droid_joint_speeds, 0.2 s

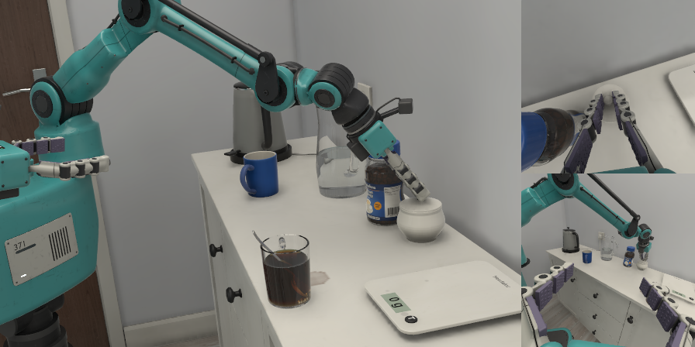R joints 30 29 151 82 109 94, 456 -145 1065, 18 97 -13, 97 -20 -12, 116. L joints 2 57 119 -23 62 43, 833 295 900, 46 36 -81, 63 -78 0, 18. Torso joints 131. Camera 1246 -822 1307, -54 79 -29, 84 54 -9

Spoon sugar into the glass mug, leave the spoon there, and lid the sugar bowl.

[0.00, 0.00, 0.00, 0.00, 0.00, 0.00, 0.00, 0.00, -0.02, 0.01, 0.00, -0.02, 0.01, 0.70, 0.000]
